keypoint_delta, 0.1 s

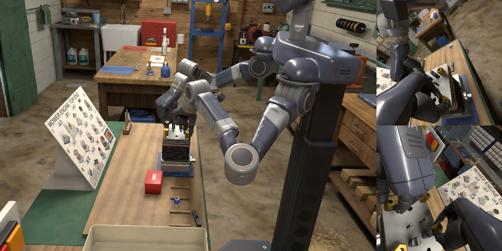R -56 529 1200, 0 100 0, -76 0 -65, 2, tips 8 34 123, 18 58 124, 7 45 63, -10 43 56, -22 42 51. L 22 529 1117, -1 100 1, 34 1 -94, 1, tips 28 -36 123, 16 -60 125, 6 -45 63, -10 -43 56, -22 -42 51. Base. Camera 722, 2 41 91, 100 -6 0

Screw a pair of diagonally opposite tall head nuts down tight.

R500500501496500497503500503t518533484i503472486r500499500l500500500 L500500501500499503503499495t482471485i507535480m500500500r500500500l501501500 B500500500
